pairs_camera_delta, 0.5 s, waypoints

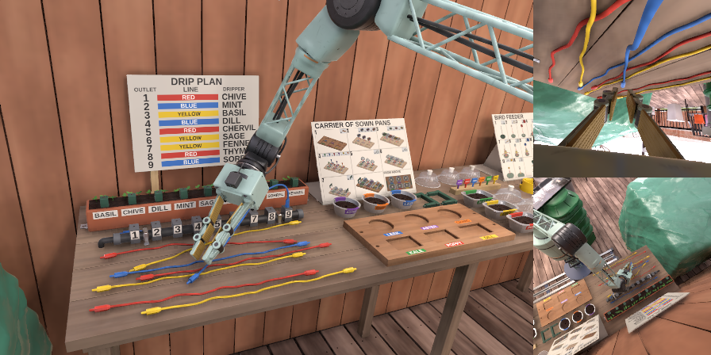R -154 183 951, -43 79 -44, 87 24 -43, 24. Base. Camera 602, 6 -92 -38

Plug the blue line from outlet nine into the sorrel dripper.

position x=-15 y=+37 z=-11 rotation rx=+0.0 ry=+0.1 rz=+0.1 | base forward=-1 left=+0 turn_left=+0.0
